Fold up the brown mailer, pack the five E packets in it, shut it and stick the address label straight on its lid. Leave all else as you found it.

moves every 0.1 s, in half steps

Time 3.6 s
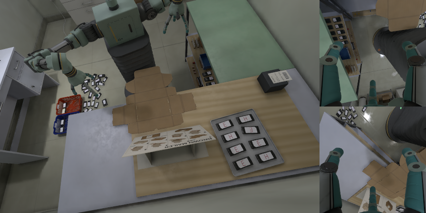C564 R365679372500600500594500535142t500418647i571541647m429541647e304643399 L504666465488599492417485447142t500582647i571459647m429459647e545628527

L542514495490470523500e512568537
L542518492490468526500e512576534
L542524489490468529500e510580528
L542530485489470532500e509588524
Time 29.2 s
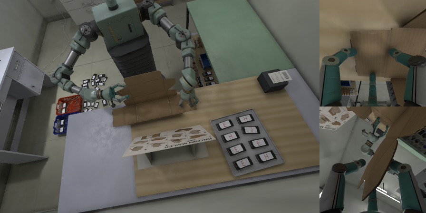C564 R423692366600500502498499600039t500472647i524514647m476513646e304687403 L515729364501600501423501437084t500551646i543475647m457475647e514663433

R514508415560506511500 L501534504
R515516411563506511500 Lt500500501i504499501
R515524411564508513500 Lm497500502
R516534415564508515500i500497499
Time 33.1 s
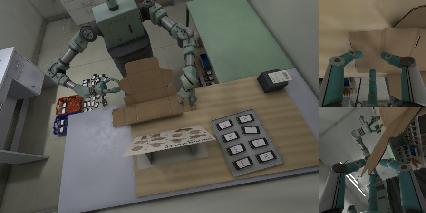C564 R402698384600497509494554584040t500472647i524514647m476514646e288688422 L513723363496600499421496439048t500529647i530483647m472484647e516659435

R441508442460494499500e508502488 L434452491487528538500t500489500i490506500m510506500
R466514422446494500500 L428462486485530543500t500494500i490506500m510506500
R487518408436492500500 L422472486485530545500t500492497i491506497m509505497
R501522402429492501500 L419476488484530544500t500480490i477513487m523513487
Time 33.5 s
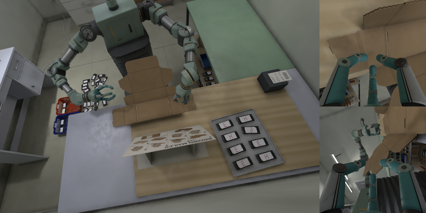C564 R394700372599499513492575566040t500472647i524514647m476514646e291690419 L500716361473596494415473454023t500518646i518490646m483490646e517659435

R513528405426492500500 L417484490483526542500t500498499i498501499m502501499
R527534409425494499500 L417494492483524539500t500495498i492505496m508505496
R540540416428496499500 L416504491483520537500t500511505i508496506m491495506
R551544423432496498500 L414512492484518534500
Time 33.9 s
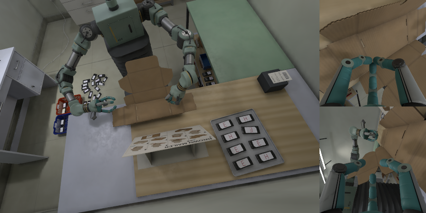C564 R397706356599505516491595528040t500472647i524514647m476514646e304697408 L486714359451586491418450470004t500510643i509495642m492495642e516664435

R550538437442496498500 L414518492484516534500
R539530453456498499500 L415520494484514534500
R524516473472500500500 L421520494484512531500
R512508490 L431516497487510526500
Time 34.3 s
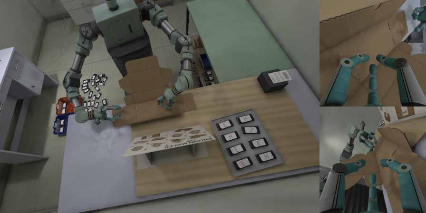C564 R404712347598509516491600501040t500472647i524514647m476514646e316700401 L471717356434575489427434482020t500518647i515492646m484491647e513673434

L446512497491508520500
L463508499493506513500
L477504500495504509500
hold
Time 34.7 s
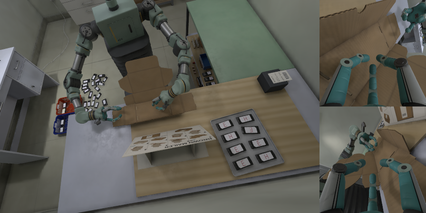C564 R404712346598509516491600498040t500472647i524514647m476514646e316700401 L463719356427568489433426488020t500518647i515492646m484491647e510678433

R503496503
hold
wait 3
R499496506
R499494506
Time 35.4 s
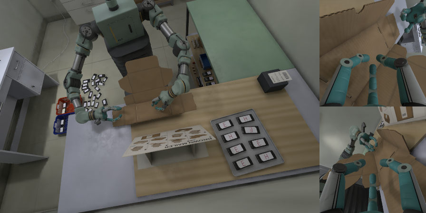C564 R404712346598509516491600498040t500472647i524514647m476514646e316700401 L463719355427567488434426489020t500518647i515491646m484491647e510678433

hold
hold
hold
Rt500499500i501501500m499500500
Rt500485503i513507503m487507503
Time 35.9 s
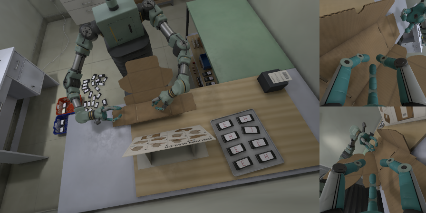C564 R404712346598509516491600498041t500471647i525514647m475514646e316700401 L463719355427567488434426489020t500518647i515491646m484491647e510678433

Rt500457502i537522502m463521502
Rt500436490i558534490m444533491
Rt500440480i557533479m445532481
Rt500460479i539522479m461523479
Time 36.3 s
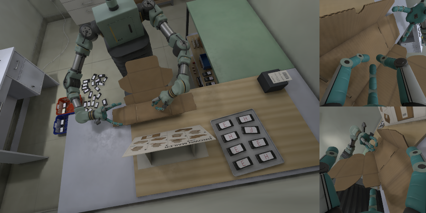C564 R404712346598509516491600498142t500404637i584549638m418548639e316700401 L463719355427567488434426489020t500518647i515491646m484491647e510678433

Rt500481487
Rt500489492
hold
Rm499500499
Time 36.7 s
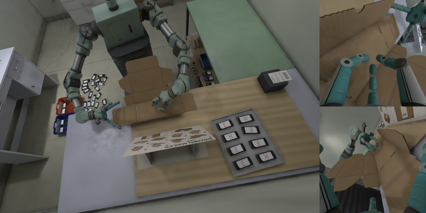C564 R404712346598509516491600498142t500391627i596555629m405555629e316700401 L463719355427567488434426489020t500518647i515491646m484491647e510678433

Rt500500499
R501496504 L501496507
R499496506 L499496508 B502501498
R499498508500498500500 L500496513500498500500 B504502497
R500498510 L500498513 B505503496
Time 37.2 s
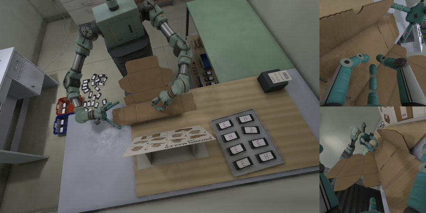C564 R403712346598509516491600498142t500391627i596555629m404555629e316700401 L463719355427567488434426489020t500518647i515491646m484491647e511679433

R502498512 L501500517 B505504495
R501496514500498500500 L499498521500498500500 B506505494
R498496517500496500500 L497496525500496500500 B508506493
R499496518 L497498528 B509506493
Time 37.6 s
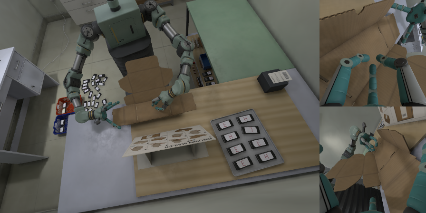C564 R404712346598509515491600499142t500391627i596555629m404555629e316700402 L463719355427567489434426489020t500518647i515491646m484491647e516680432

R499498518500496500500 L497498528500496500500 B510507492
R499498518500494500500 L497498531500496500500e520522525 B511508491
R499496521 L496496534498494501500 B512508490
R500496523500494500500 L498498535 B512508489
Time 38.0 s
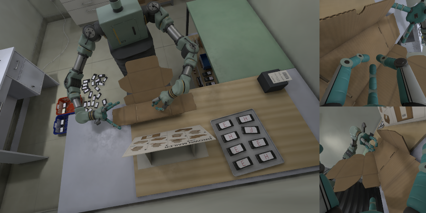C564 R404712346598509515491600499142t500391627i596555629m404555629e318700401 L463719355427567488434426489020t500518647i515491646m484491647e524683430

R497496525500494500500 L495496535500494500500 B512509489
R497496525500494500500 L494496538500494500500 B513509489
R499496527500494500500 L496496539500494500500 B514509488
R499498524500494500500 L497498538500494500500 B514510488
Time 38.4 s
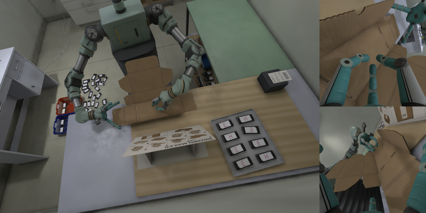C564 R404712346598509515491600499142t500391627i596555629m404555629e318700402 L463719355427567488434426489020t500518647i515491646m484491647e532686428

R499498524500494500500 L496498539501494502500 B514510488
R499498527498494501500 L497498541501494502500 B514510488
R499496527498494501500 L494498541500494500500 B514510488
R497498525500494500500 L494498541500494500500 B513509488
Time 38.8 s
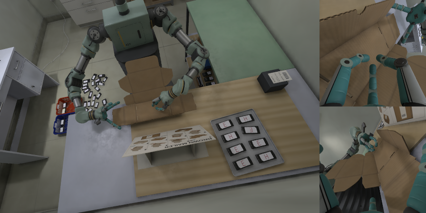C564 R404712346598509515491600498142t500391627i596555629m404555629e319700402 L463719355427567489434426489020t500518647i515491646m484491647e539688424

R499496524500492500500 L494496538 B513509489
R497496525 L494498538500494500500 B513509489
R499496524500494500500 L496496534 B512508489
R499498521500494500500 L498498532500494500500 B511508490
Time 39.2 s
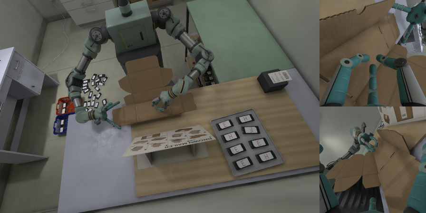C564 R404712346598509515491600499142t500391627i596555629m404555629e320700403 L463719355427567489434426489020t500518647i515491646m484491647e546690420

R498498522 L495496532 B511508491
R498498520500496500500 L497498531498496501500 B510507492
R499498518500496500500 L499498527498496501500 B509506492
R500496516500496500500 L497498525 B508505493
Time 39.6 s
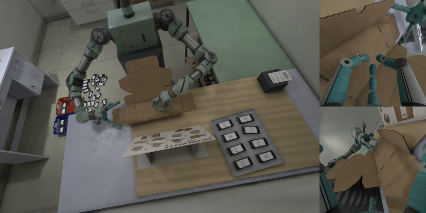C564 R404712346598509515491600499142t500391627i596555629m404555629e321700403 L463719355427567488434426490020t500518647i515491646m484491647e551691416

R498496514500496500500 L498496522500496500500 B507505494
R500496513 L498498520 B505504495
R500496510 L500498516 B504503496
R500496510500498500500 L499498511 B503502497
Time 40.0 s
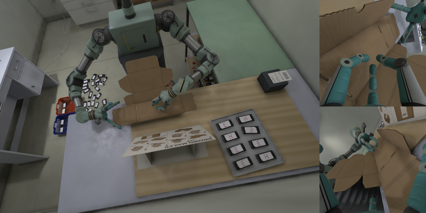C564 R404712346598509515491600499142t500391627i596555629m404555629e321699403 L463719356427567488434426489020t500518647i515491646m484491647e553692414

L499496508 B502502499
hold
hold
hold
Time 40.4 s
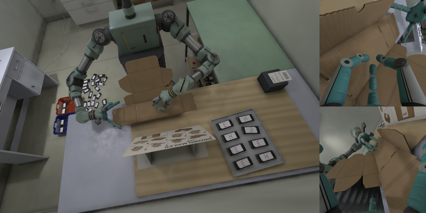C564 R404712346598509516491600499142t500391627i596555629m404555629e322699403 L463719356427567488434426489020t500518647i515491646m484491647e554692414

hold
hold
R503498503 L501504502
R505500503 L501510502
R511504504 L501524502
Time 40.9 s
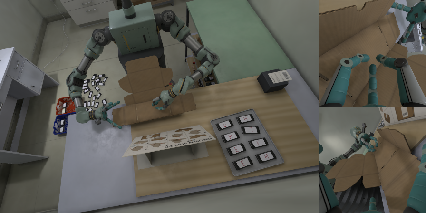C564 R405712346598509516491600499142t500391627i596555629m404555629e322699403 L463720356427567488434426489020t500518647i515491646m484491647e554692414

R514508504 L501534502500498500500
R519512505 L501540502
R521514507 L501538502
R522514505 L501532502
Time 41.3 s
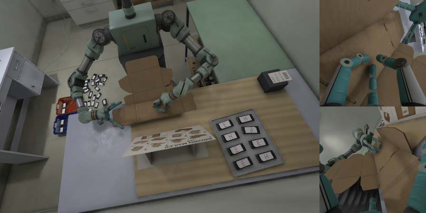C564 R408715347598509516491600499142t500391627i596555629m404555629e323701403 L464727356427567488434426489020t500518647i515491646m484491647e553695415

R519512505500498500500 L500528503
R515508506 L500520503
R511504504 L500518503i501498501
R515502503 L498516501500500500500i501495501m500495501
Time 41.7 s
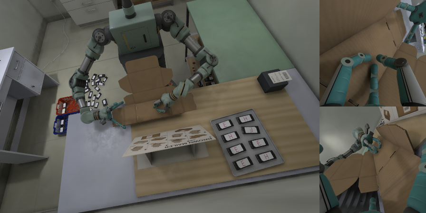C564 R410716348598509517491600499142t500391627i596555629m404555629e325703402 L464729356427567487434426489018t500518647i515496645m484496645e553697416

R524500504 Li501494502m499494502
R533498506 Li502493502
R539496507 Li502492503m499492503
R543494509 Li503491503
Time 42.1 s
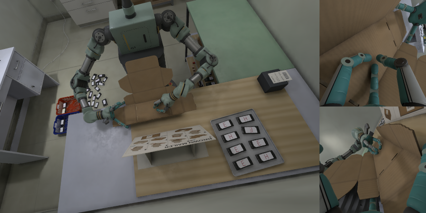C564 R416716348598509517491600499142t500391627i596555629m404555628e327704401 L464729356426567487434425489017t500518647i515497645m484497645e553697416

R545490508 Li503490504m498491503
R542486507 Li503489504m498490503
R545482508 Li504488504m498489504
R545482508i498499501 Li504487504m498488504
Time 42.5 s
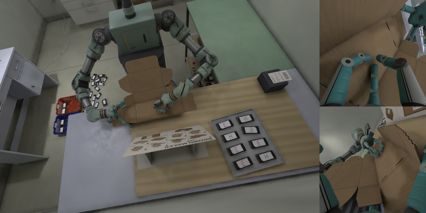C564 R422715349598509517491600499142t500391627i597556628m404555628e329705400 L464729356426567487434425489017t500518647i514496645m484496646e553697416

R547480508 Li504486504m498487504
R547482508i498499501 Li504485504m498486503
R547482508 Li505485504m498486503
R545484508m501500501 Li505484504m499485503
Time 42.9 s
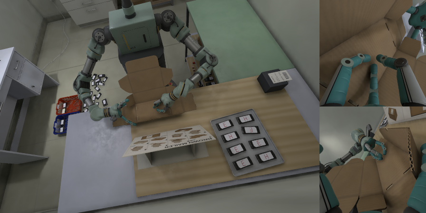C564 R429712350598509517491600499142t500391627i593554630m404555628e331706399 L464729356426566487434425490018t500518647i514494646m484495646e553697416

R542484507i502501498 Lm499484503
R535486505i502502498 Li506484504m499484503
R532488505i502501498m503497504 Li506484504m499484503
Ri502501498m504495505 Lm499484502
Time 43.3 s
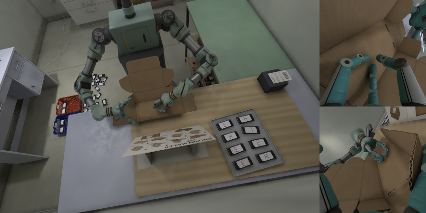C564 R433711351598510518490599498142t500391627i595555629m400559624e333706397 L464728356426567487434425490019t500518647i514492646m485492646e553696416

Rm506494506 Li506485504
R515494503i502500498m507493508 Li507485504
Rm507493507 Lm498485503
Ri503500498 L495522504m497485503
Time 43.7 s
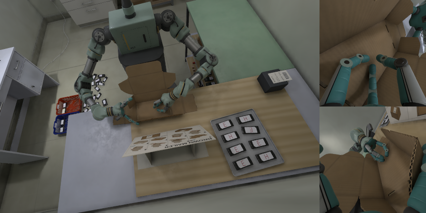C564 R434711351598510518490599499142t500391627i594555629m405555629e334706396 L464728355427567487434425490019t500518647i515491646m485491646e553696416

Ri503501497
hold
Lm497485504
Rm502499501 Li508486505
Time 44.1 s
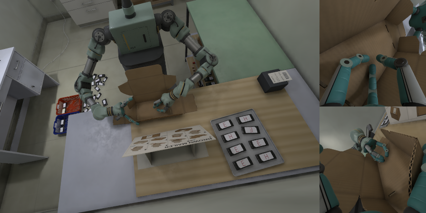C564 R434711351598510517490600499142t500391627i595555629m406553630e334706397 L464728356427567487434425490019t500518647i515491646m486491646e553696416

Rm501500501 Lm496485504
Rt500509508i501500500m501500501
R507496502t500512510i501500500m501501500
R505498503499502498500t500512509m501500500
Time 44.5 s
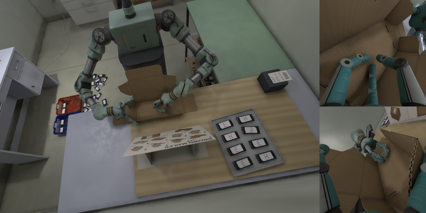C564 R434711351598510517490600499142t500400635i598556627m406554630e334707397 L464728356426567487434425490019t500518647i515491647m486491646e553696416

R501498504499504498500t500506504i498499502m501500500 Lm495485503
R498500504t500500499i496498504m502499502 Li509486504
R497500505500506497500t500502501i492496507m506497505
R495502504500506497500i493496506 Lm494485504
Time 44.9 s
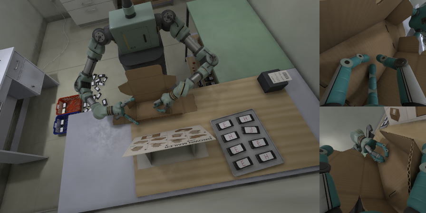C564 R434711352598509515491600499142t500404637i594554630m408553632e333707398 L464728356426566487434425490019t500518647i515491646m485491646e553696416

R494502505499506498500
R495502504500506500500
hold
R497500503t500502501i497498502m505498503 Li510486504
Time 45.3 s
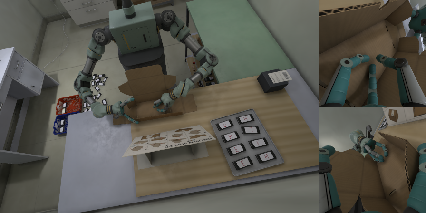C564 R433711352599509512491600499142t500406638i591552633m411551634e331707400 L464728356426566487434425490019t500518647i515491646m486491646e553696416

R498500501i497499503 Lm493485504
Ri497499502
Rt500501501i497499502m503498502
Rt500501501
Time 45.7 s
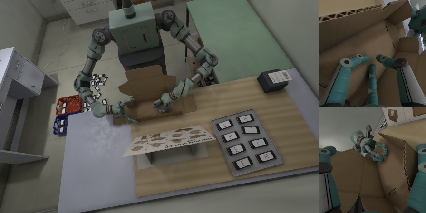C564 R433712352599509512491600499142t500408639i589551634m413550635e331707400 L464728356426566487434425490019t500518647i515491646m486491646e553696416

Rm503499502 Lm492485504
hold
Li511486505
hold
Lm491484504
hold
hold
hold
Li512486505m490484505
hold
hold
hold
hold
Lm489484505
Li513486505
hold
hold
Lm488484505
hold
hold
Li514486505
Lm487484505
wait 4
Lm486484505
Li515487505
hold
hold
hold
Li515486505m485483505
hold
Lm485483506
hold
hold
Lm484483506
hold
hold
Li515486506
hold
hold
Lm484483506
Li515485505
Lm483483506
hold
hold
Lm483482505
hold
hold
Li516485504
hold
hold
hold
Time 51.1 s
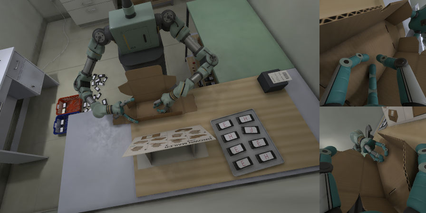C564 R433712352599509512491600499142t500408640i589550635m413550635e331708400 L464728355426566487434425490021t500518647i517491647m485491647e553696416

Li514485505m482482506
hold
Li513485505
hold
hold
Li512485505
hold
hold
Lm482482506
Li511485505
hold
Li511485504
Lm482482505
Li511485504
hold
hold
Li510485504
hold
Lm482482506
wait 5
Li509485504
hold
hold
hold
Li509486504
hold
hold
hold
hold
Li508486504
Lm483482506
hold
hold
Li508486503
hold
hold
hold
hold
Li507486504
hold
hold
hold
Li506486503
hold
hold
hold
hold
R503498500 Li506487503m484482506
L495518507
L497504505502502499500
R503496500 L508490507502504499500
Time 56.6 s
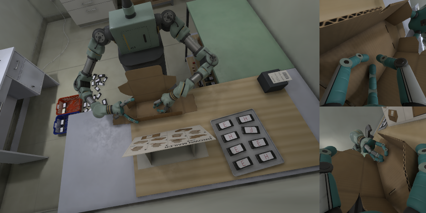C564 R433712352599509512491600499142t500408640i589550635m413550635e331707400 L464728355426566487434425490022t500518647i516490647m484490647e553696416

L530472509501508502500i505488503
L561466512501506507500m486485504
Rt500502501i497499502m504498503 L595470516499504511500i501495501m492489502
L617478518497502515500i497508498m499497499
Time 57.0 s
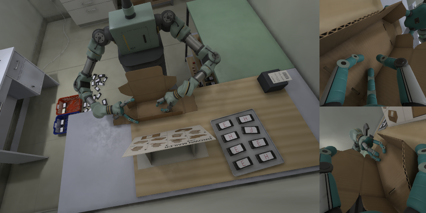C564 R433711352599509512491600499142t500408640i588550635m414549636e331707400 L472723356424565490436424492042t500518647i521478650m470476652e558693419

Rt500503502i495498503m505497503 L627486521498502517500i495512497m509510497
L628492522498502517500m513514495
Rm505498502 L628498525498500517500m512513495
Rt500502501i496498502m504498502 L623500532497500515500i499502499
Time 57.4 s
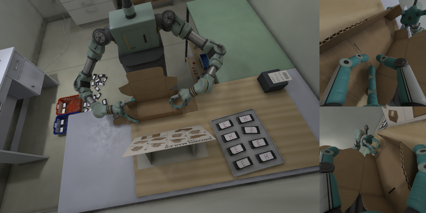C564 R433711352599509512491600499142t500411642i586549636m417547637e331707400 L493722360418557490443418493024t500518647i516490647m481487648e567691431

Rt500505503i492496504m508496504 L610504545498500514500
Rt500506503i491496504m508496505 L587504561499500511500
Rt500506503i491496505m509496505 L556504583499500508500
Rt500505502i491496505m509496505 L526504600
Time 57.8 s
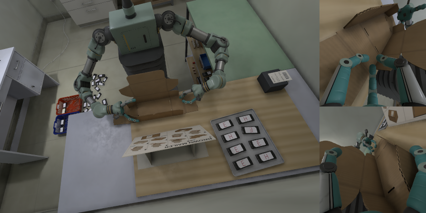C564 R433711352599509512491600499142t500417645i581546639m421544640e331707400 L509723369415551489450414494021t500518647i516491646m484490646e573689444

Rt500505502i491496505m510496505 L502504608
Rt500506502i490495505m511495505 L483502603
Rt500488495i502502500m496504499 L468500582
Rt500486494i503503499m493506497 L455500556
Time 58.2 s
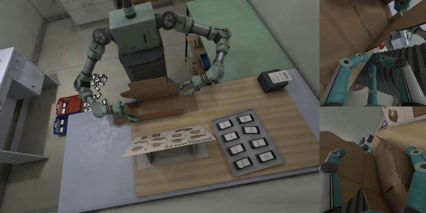C564 R433711352599509512491600499142t500420646i577543642m425542643e331707400 L508723385414550489450414494021t500518647i516491646m484490646e579685459

Ri504504498m492506496 L444500527
Rm496504497 L443498510
Rm499502499 L452498500
Rm501501500 L466496499
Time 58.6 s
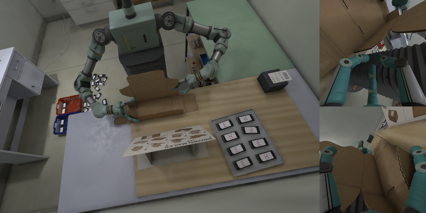C564 R433711352599509512491600499142t500408641i581547640m417548639e331708400 L499724388414550489450414494021t500518647i516491646m484490646e578687459

Ri499500501m502500501
Rm503499501
hold
Ri497499502m503498502 L498498501
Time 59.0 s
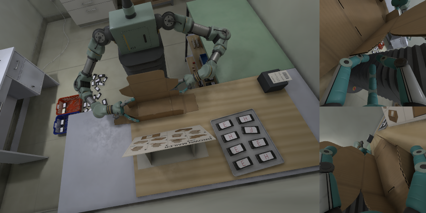C564 R433711352599509512491600499142t500408641i582548639m418548639e331707400 L497723388414550489450413494021t500518647i516491646m484490646e578687458

Ri497498502m503498502
Ri496498502m504498502
Ri496498502m504498502
Ri496498502m504498502 L498498501
hold
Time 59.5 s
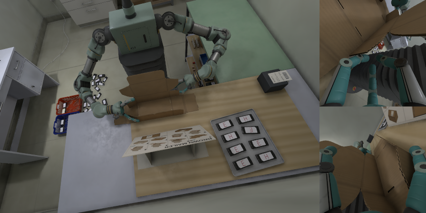C564 R433711352599509512491600499142t500408641i581547640m419546640e331707400 L497724388414550489450413494021t500518647i516491646m484490646e578687458

hold
Ri496498502m504499502 L499498493
L503498482
L508498468
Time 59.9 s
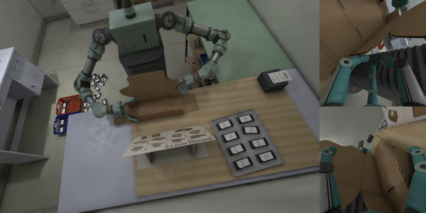C564 R433711352599509512491600499142t500408641i580546641m420546640e331707400 L497724387414550489450413494021t500518647i516491646m484490646e577688457

L512498457
Rm503499502 L510498451
L506498447
R500498503 L497498446
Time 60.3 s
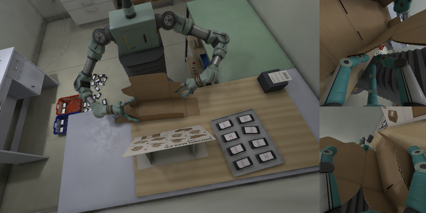C564 R433711352599509512491600499142t500408641i579546641m421545641e331707400 L499724379414550490450413494021t500518647i515491646m484490646e575690451

Ri497499501m502500501 L489496448i500501501
Ri498500501 L480498452
L471496457
Rm500501500 L460498463
